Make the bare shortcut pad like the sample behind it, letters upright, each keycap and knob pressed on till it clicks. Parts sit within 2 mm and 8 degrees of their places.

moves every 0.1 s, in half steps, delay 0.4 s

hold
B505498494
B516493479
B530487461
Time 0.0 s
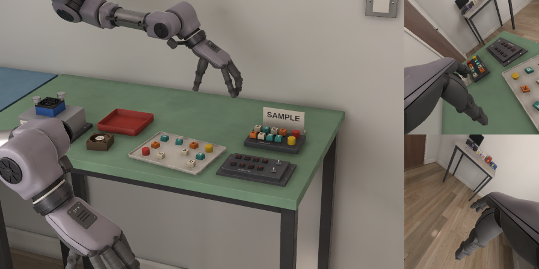C527 R455669465500600500592500461096t515488623i526605624m505606625r484606622l460602603e368632522 L505683684500600500408500539096t515512623i526395624m505394625r484394622l460398603e406628720

B538482450
B538482451
B529487462
B515494480
hold
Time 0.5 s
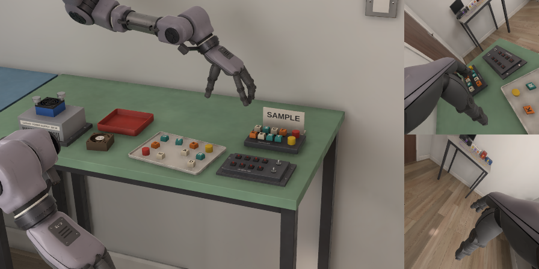C527 R445669444500600500587500450096t515488623i526605624m505606625r484606622l460602603e366632513 L521683655500600500413500550096t515512623i526395624m505394625r484394622l460398603e423628706

hold
hold
hold
hold
hold
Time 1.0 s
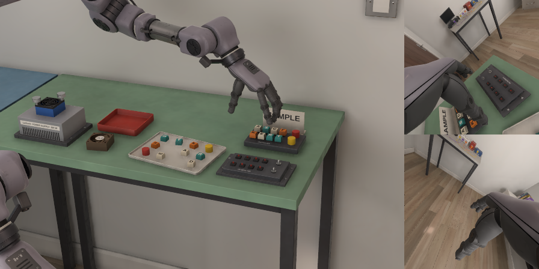C527 R440670436500600500584500446096t515488623i526605624m505606625r484606622l460602603e365632506 L526684643500600501416499554096t515512623i526395624m505394625r484394622l460398603e435628695

hold
Lm500513500r500505501
Lm500539491r502528499l503515506
Lm500556468r505559477l510546501
Li500501500m500546454r504558451l513562476
Lm500522460r502533448l509545453
Ll503518460
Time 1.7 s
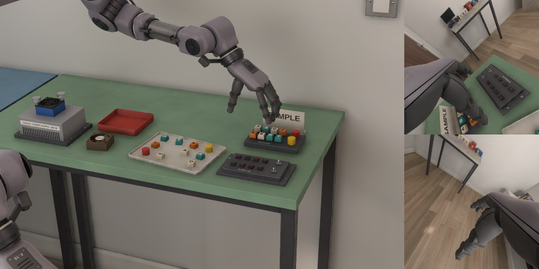C527 R440669436500600500584500446096t515488623i526605624m505606625r484606622l460602603e365632506 L526683643500600500416500554096t515512623i526395624m505402625r484397622l460398603e435628695

Lr500501491
Lr500500497l500500495
L497500500t500497501i499507501l500499496
L490500500t500494501i499510501
L477500503t500491501i499512501
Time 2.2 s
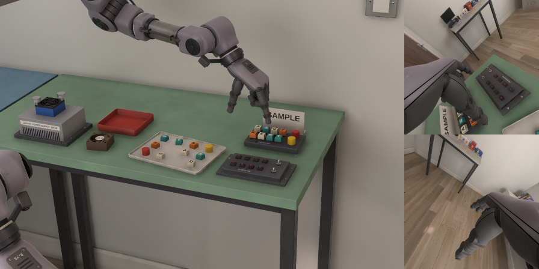C527 R440669436500600500584500446096t515488623i526605624m505606625r484606622l460602603e365632506 L526683643500600500416500554071t515512623i526396624m505456575r489460568l473463565e435628695

L461500505500502500500t500490500i499511500
L445500508t500490500i499511500
L433500509t500490500i499510500
L426500510500502500500t500489500i499510500
L426500510t500489500i499511500
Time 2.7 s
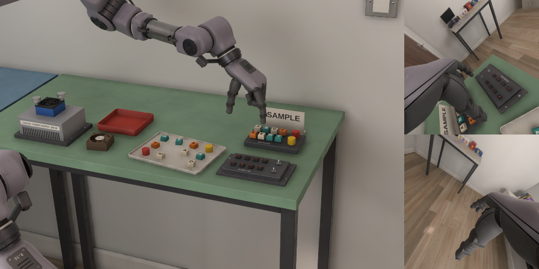C527 R440669436500600500584500446096t515488623i526605624m505606625r484606622l460602603e365632506 L523683643500600500416500554058t515504624i525408626m505456574r489460566l473462560e432627699

L425500511498502501500t500489500i499511500
L423500509498502501500t500490500i500505500
L425504508t500492500i500504500
L429512507500502500500t500498500i500503499
L431520509t501483496i498523493m500500498r500500498l500500498
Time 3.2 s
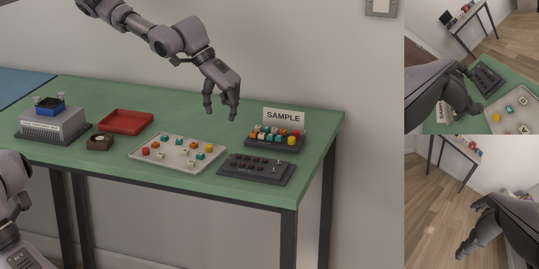C527 R440669436500600500584500446096t515488623i526605624m505606625r484606622l460602603e365632506 L502683646500600500417500556030t515487624i523426626m505456574r489460566l473462560e420618710

L433530509498502501500t499500500i500501500m500501500r500499500l500500499
L436538509t499499501r500500501l500500501
L438540508501502502500m500500501r500500501l500500501
L435540508
L435540508500502500500
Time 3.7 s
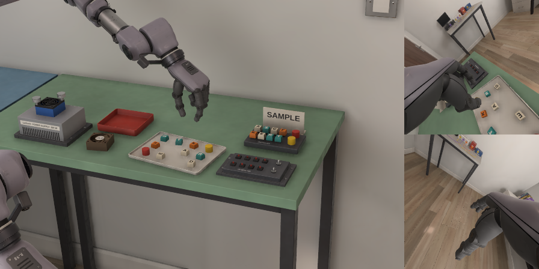C527 R440669436500600500584500446096t515488623i526605624m505606625r484606622l460602603e365632506 L484686648501600500418500557009t516473623i522442622m505456573r489460565l473462559e404615714

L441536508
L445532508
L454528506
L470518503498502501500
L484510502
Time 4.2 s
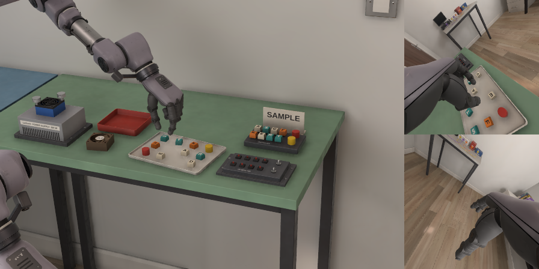C527 R440669436500600500584500446096t515488623i526605624m505606625r484606622l460602603e365632506 L467697650500600500419500558018t515476625i522431625m505456574r489460566l473462560e385617707

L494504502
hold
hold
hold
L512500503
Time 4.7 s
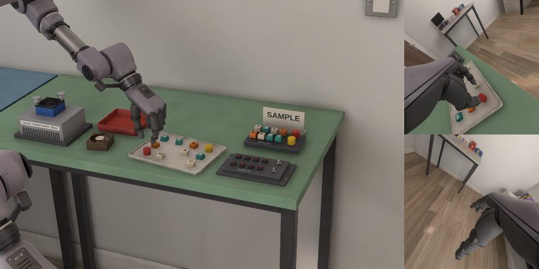C527 R440669436500600500584500446096t515488623i526605624m505606625r484606622l460602603e365632506 L458702652500600500419500559018t515476625i522431625m505456574r489460566l473462560e378616704

L529500508
L551500513502500499500
L562500515
L555500512
L537500509
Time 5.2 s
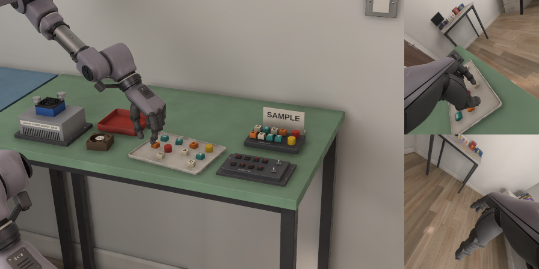C527 R440669436500600500584500446096t515488623i526605624m505606625r484606622l460602603e365632506 L460702652500600500419500559018t515476625i522431625m505456574r489460566l473462560e381616705

L517500505
L506500501
hold
hold
L495520504
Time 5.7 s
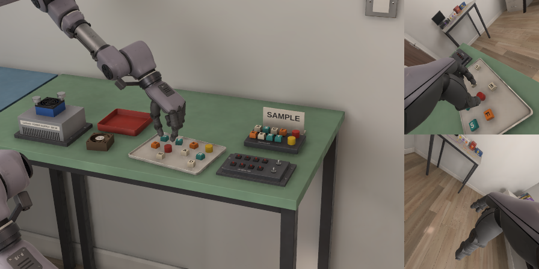C527 R440669436500600500584500446096t515488623i526605624m505606625r484606622l460602603e365632506 L472702655500600500419500559018t515476625i522431625m505456574r489460566l473462560e393617709

L492538509t501496499i500501500
L493542508t501493499i500504500
L498532504t500494500
L500522500i500504500
L499512498t500497500i500504500
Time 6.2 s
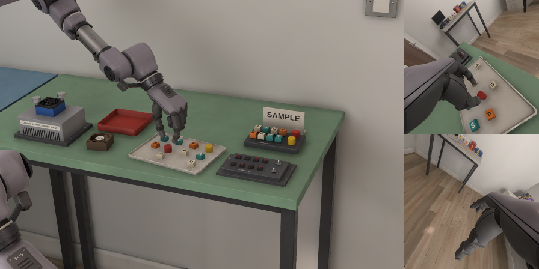C527 R440669436500600500584500446096t515488623i526605624m505606625r484606622l460602603e365632506 L472706656500600500419500559017t515476625i522431625m505456574r489460566l473462560e392619707

L500506500t500496500i500504500
Lt500499500i500501500
Lt501494498i500506498m500500499r500500499l500500499
L500498500t502487496i499512496m500500497r500500497l500500497
L500490500t502483494i499516494
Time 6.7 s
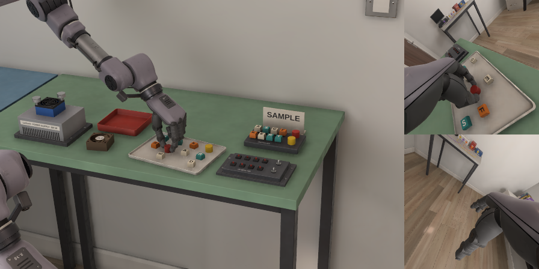C527 R440669436500600500584500446096t515488623i526605624m505606625r484606622l460602603e365632506 L472712656500600500419500559008t515469625i522437626m505456574r489460566l473462560e391622704

L502478499m500500497r500500497l500500497
L506466498i499516494m500500497r500500497l500500498
L518458494m500500497l500500498
L542462485m500500497r500500497l500500498
L566470474m500500497l500499498
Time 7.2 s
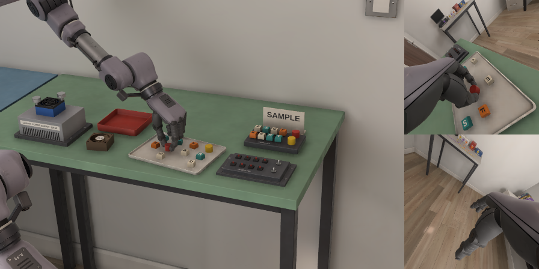C527 R440669436500600500584500446096t515488623i526605624m505606625r484606622l460602603e365632506 L472710656500600500419500559005t513467624i522438625m505456571r489460563l473462556e391621705

L583484466t505485495m500500497r500499497l500499498
L588494464
L594498462m500500497r500499498l500499498
L590500463
L593500463m500499498r500499498
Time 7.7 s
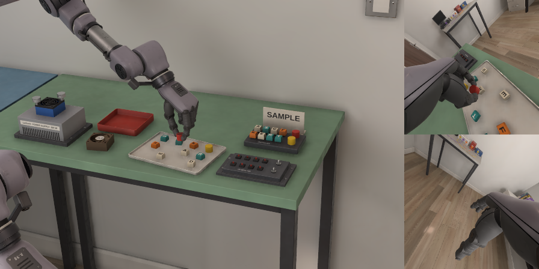C527 R440669436500600500584500446096t515488623i526605624m505606625r484606622l460602603e365632506 L487701650500600500419500559005t514467624i522438625m505456566r488459558l473461553e402622706

L593500463
L593500463
L593500460
L593500463
L590500465
